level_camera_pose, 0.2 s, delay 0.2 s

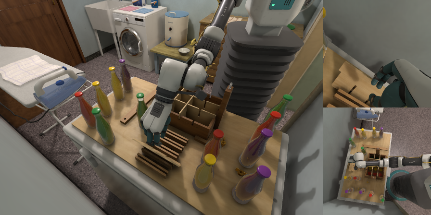R -17 447 306, 0 100 1, -54 1 -84, 17, tips 15 31 124, 24 62 125, 6 63 125, -10 40 66, -21 39 59. Base. Camera 1425, -2 70 71, 100 3 0
R496612327500600501446501416017t500500500i500500500m500500500r500500500l500500500 B500500500

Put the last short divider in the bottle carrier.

R492617320500600500446500416017
